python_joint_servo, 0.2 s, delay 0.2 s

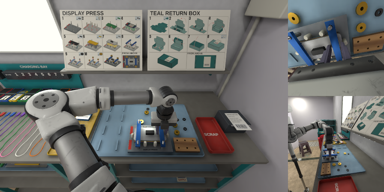R joints -52 106 89 128 77 81 -75, 603 -88 64, 0 -1 -100, -1 -100 1, 30. Torso joints 639. Base. Head 0 38. Camera 256 0 563, 79 0 -62, 0 -100 0
arm.servo_j([-0.903, 1.845, 1.559, 2.240, 1.343, 1.407, -1.313])
arm.gripper.move(0.030)
torso.move(0.639)
base.move(0.000, 0.000, 0.000)
head.move(0.001, 0.665)

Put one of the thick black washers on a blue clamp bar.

arm.servo_j([-0.907, 1.854, 1.539, 2.237, 1.324, 1.417, -1.309])
arm.gripper.move(0.036)
